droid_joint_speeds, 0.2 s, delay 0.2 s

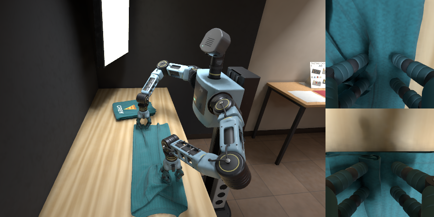R joints 92 54 -121 109 -97 63 56, 417 -235 26, -3 1 -100, -100 0 3, 28, tips 18 -22 131, 19 22 131, -19 22 131, -19 -22 131. L joints 51 73 -83 133 65 -79 62, 291 242 30, -9 0 -100, -100 0 9, 27, tips 19 22 131, 19 -22 131, -19 -22 131, -19 22 131. Torso joints 693. Base. Camera 448 864 778, -13 -87 -48, -99 13 4

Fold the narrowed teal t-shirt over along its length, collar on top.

[0.01, 0.09, -0.01, 0.13, -0.01, 0.03, 0.04, 0.73, 0.000, 0.000, 0.000, 0.000, 0.000, 0.000, 0.000, 0.000, 0.000, 0.000, 0.000, 0.000, -0.02, 0.02, -0.01, 0.05, 0.07, -0.05, 0.02, 0.73, 0.000, 0.000, 0.000, 0.000, 0.000, 0.000, 0.000, 0.000, 0.000, 0.000, 0.000, 0.000, 0.000, 0.000, 0.000, 0.00]
